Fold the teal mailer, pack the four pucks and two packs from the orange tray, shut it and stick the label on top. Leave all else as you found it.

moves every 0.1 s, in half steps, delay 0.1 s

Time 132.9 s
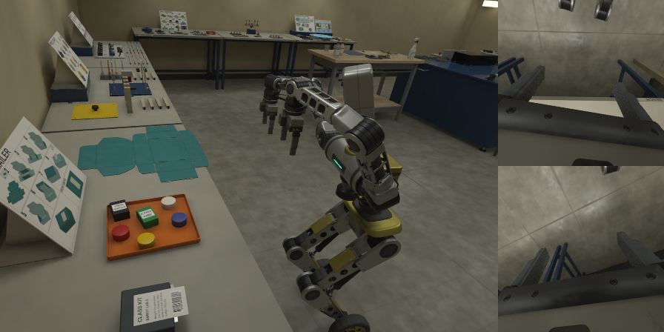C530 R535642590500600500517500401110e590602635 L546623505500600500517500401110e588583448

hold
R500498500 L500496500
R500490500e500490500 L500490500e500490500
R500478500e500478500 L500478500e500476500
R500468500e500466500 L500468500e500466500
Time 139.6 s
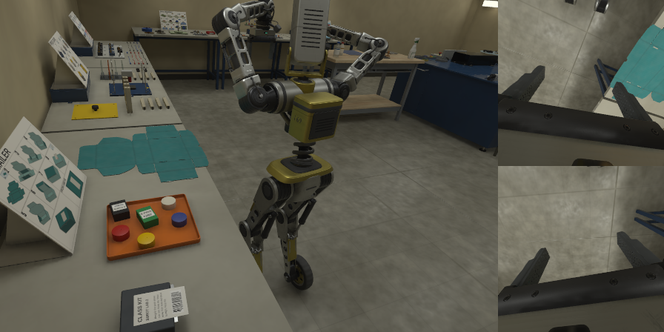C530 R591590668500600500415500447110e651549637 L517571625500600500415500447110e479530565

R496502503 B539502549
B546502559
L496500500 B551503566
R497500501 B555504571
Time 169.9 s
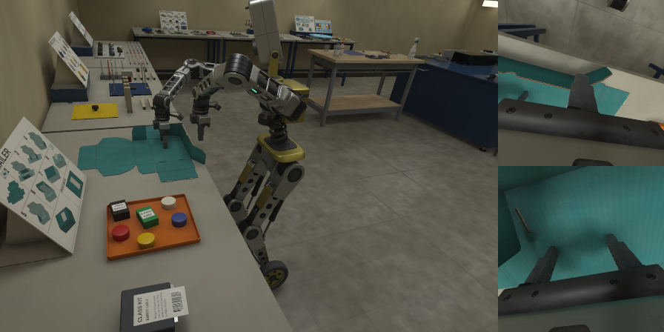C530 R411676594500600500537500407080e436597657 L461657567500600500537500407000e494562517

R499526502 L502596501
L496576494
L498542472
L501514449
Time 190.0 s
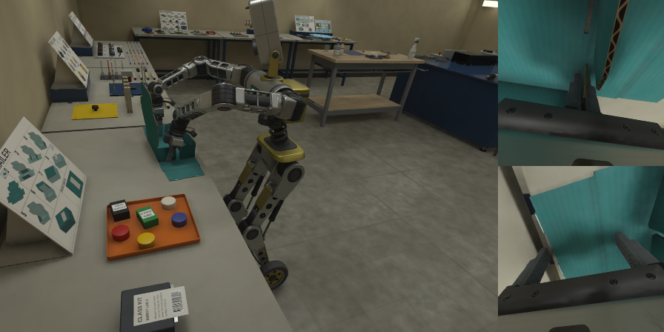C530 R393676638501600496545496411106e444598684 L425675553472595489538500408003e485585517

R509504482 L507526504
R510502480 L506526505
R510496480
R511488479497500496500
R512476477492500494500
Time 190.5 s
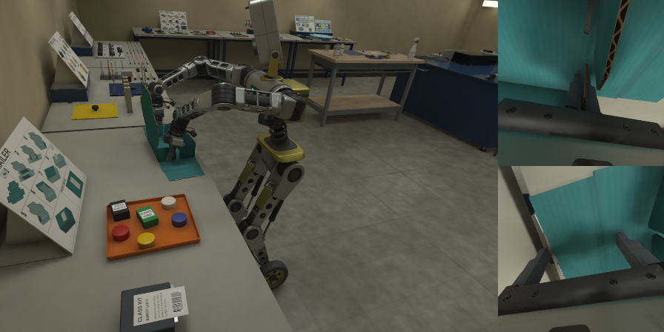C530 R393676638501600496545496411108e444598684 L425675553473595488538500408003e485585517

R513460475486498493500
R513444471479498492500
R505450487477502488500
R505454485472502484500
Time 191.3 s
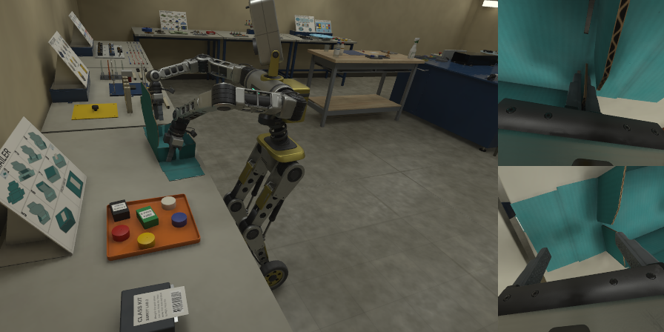C530 R398657629517592465541462417105e447596688 L425675553473595489538500408003e485586517

R525486441e496496491
R529506438e490496484 L509526500
R528522440e488502480
R524536447e489506481
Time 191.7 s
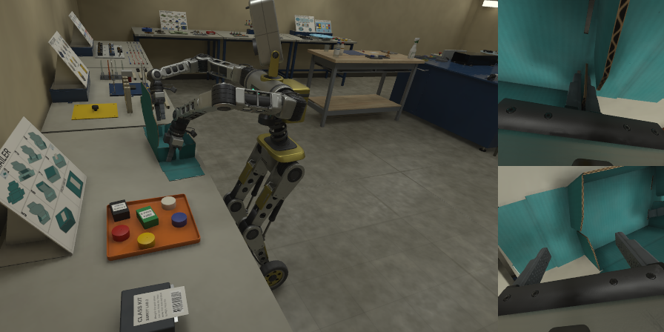C530 R404656616519591463540458419105e445595685 L425675553472595489538500408003e485585517

R518544460 L510526498
R511546470
R508542479
R503526490
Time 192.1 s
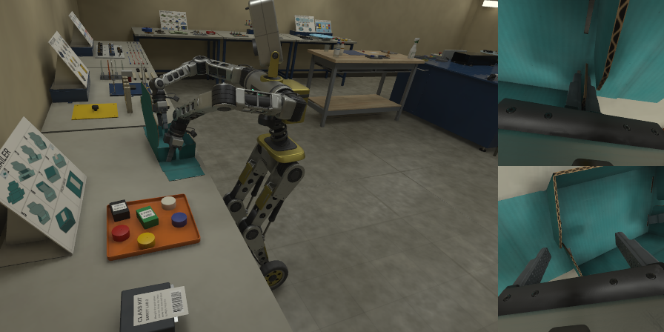C530 R408665608519591463540458419105e443598681 L425675553472595489538501408003e485586516

hold
hold
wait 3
R499500497
hold
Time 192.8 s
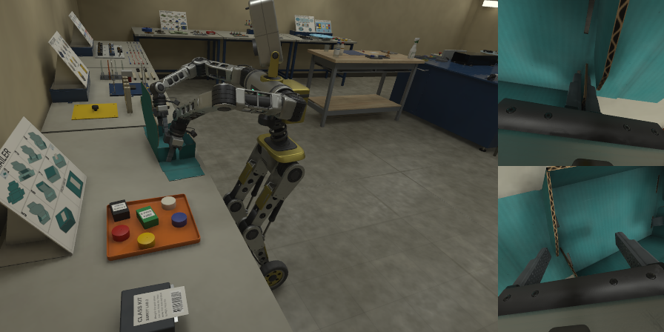C530 R408667608519591463540458419105e443598681 L425675553472595489538501407003e485586516

R500500500
R500500500
hold
R498496499
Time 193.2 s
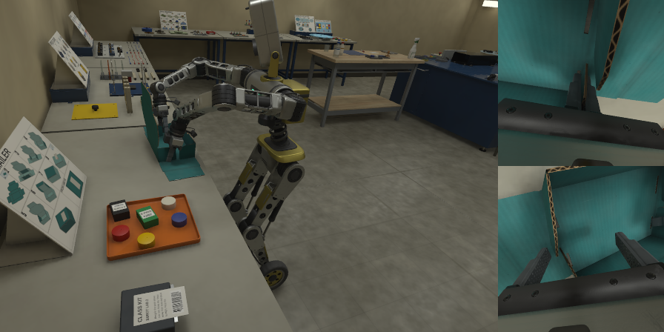C530 R409667608519591463540458419105e443598681 L425675553472595489538501407003e485586516

R499466502 L507526499
R498436508500502500500 L504526500
R491432518
R484444532502500501500
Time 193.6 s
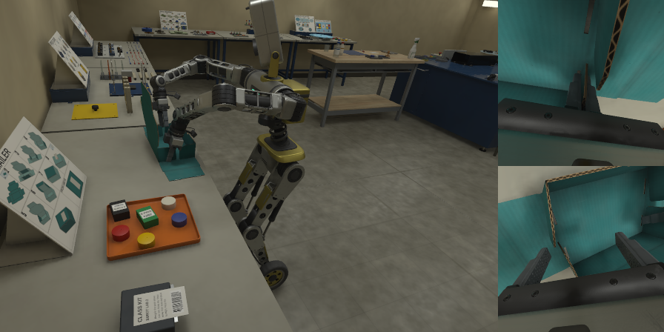C530 R408655610518591462540458418105e445595684 L425675553473596489538500407003e485586517

R468468558516500508500e508472511
R457490581531500514500
R448500597537500516500
R448508602537500516500
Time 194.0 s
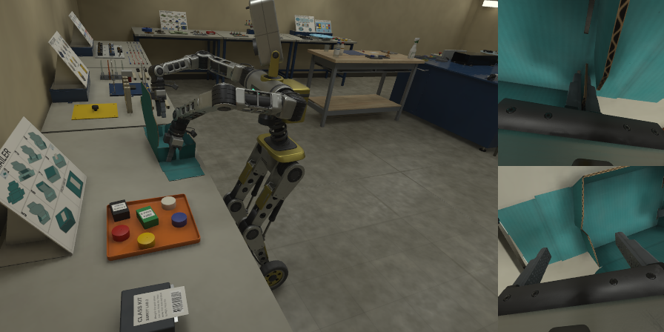C530 R400651626509597480543478413105e447590687 L425675553473596489538500407003e485586517

R457536586529500513500
R467566562520500510500
R481584533511500505500e494518495
R493582510
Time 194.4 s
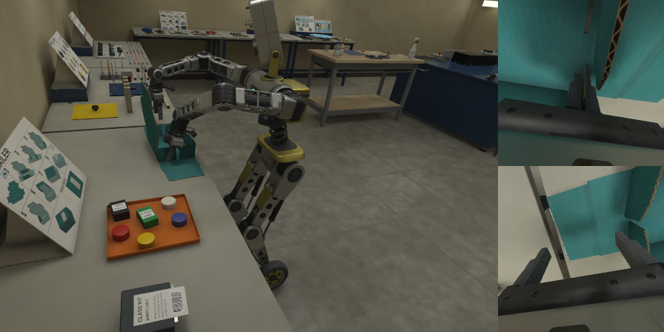C530 R393662640502600495544495410105e447593687 L425675553473596489538500407003e485585517

R498568499
R499554497
R499536493
R501522489
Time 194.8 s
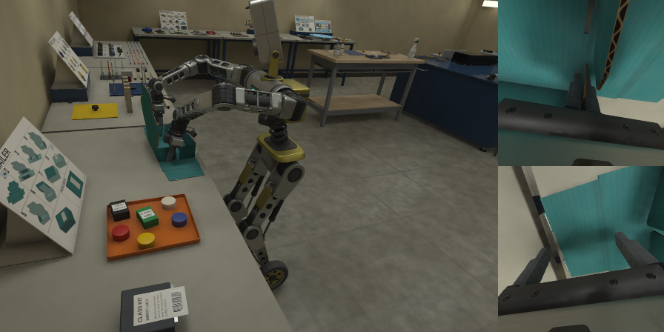C530 R394674640502600495544495410105e445597685 L425675553473596489538500407003e485585517

R504514488
R505510487 L504526502
R505506487
R504504484 L503526504
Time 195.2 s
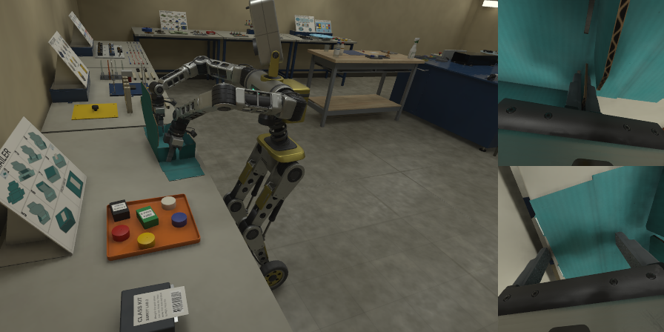C530 R395676638501600496544496410106e445597685 L425675553473596489538500407003e485586517

R503504486 L502528505
R503504490
R503496490 L501528507
R503488490
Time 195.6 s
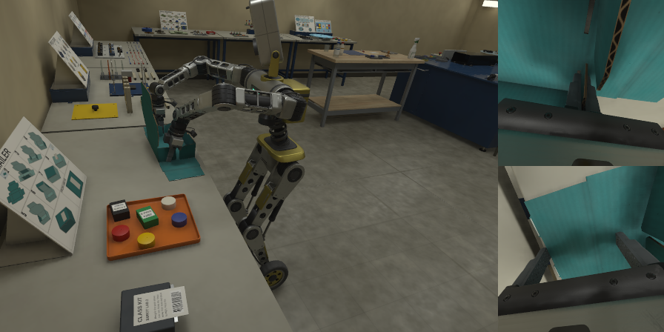C530 R395676637501600497544497410106e445597684 L425675553473596488538500407003e484586517

R502478487491498495500
R503470486484498492500
R505462482479500489500
R507454477473500486500
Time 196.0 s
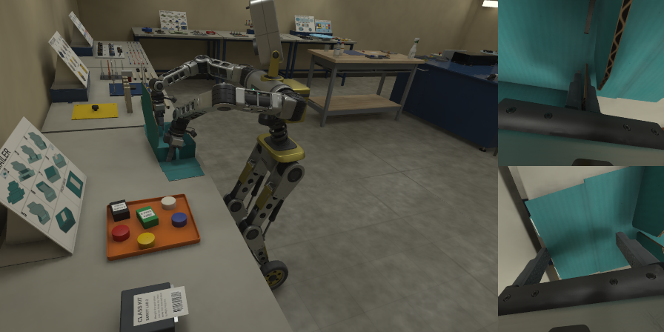C530 R396669636505599489543488411106e446596687 L425675553473595488538500407003e484586517

R510452471468498484500
R513452466466498483500e508496511
R515458456468498484500e503496504
R519466449473498486500e500498500 L502528505
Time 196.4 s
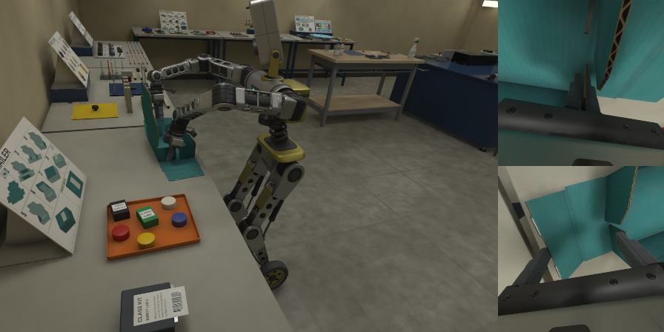C530 R398657632514594470541466415106e448595689 L425675553473595488538500407003e484586517

R524480438482498491500
R529496429
R531518426 L503526504
R528536431 L504526502
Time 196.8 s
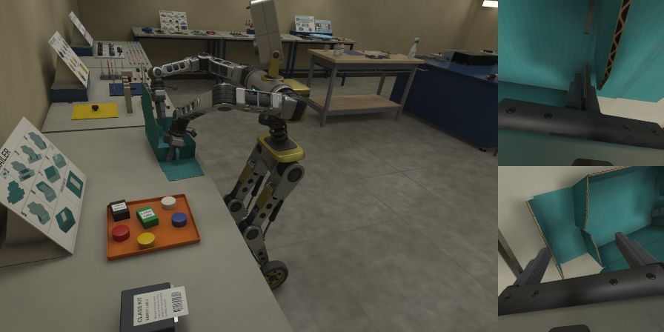C530 R404653618517592464540460417104e446594687 L425675553473595489538500407003e484586517

R521552446
R517552457
R514546469496500498500e493514487
R508542479e493510487
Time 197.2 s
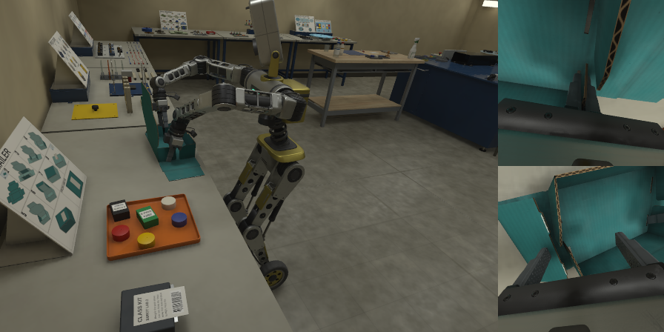C530 R409663609518591463540459418105e444597683 L425675553473596489538500407003e485586517

R504528488e498504495
hold
hold
hold
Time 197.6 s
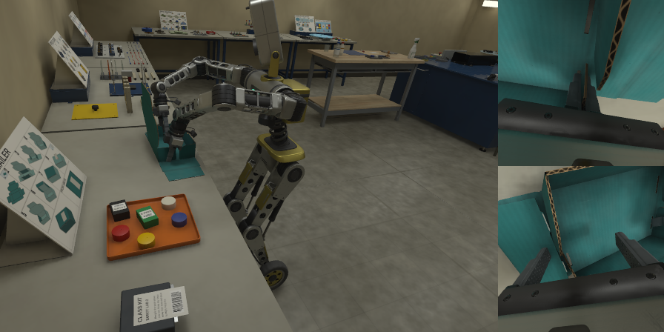C530 R409666608518591463540459418105e443598682 L425675553473596489538500407003e485586517

R494474508 L507526499
R487446521 L510526498
R479436537
R476446548500500500500
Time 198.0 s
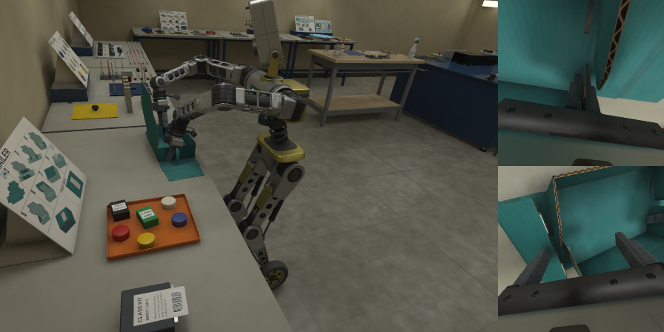C530 R407657612518591463540458418105e445595685 L425675553472596489538500407003e485585516

R477480545512500506500
R480516535526500511500
R483532529531500514500
R484538528530500515500e492488485
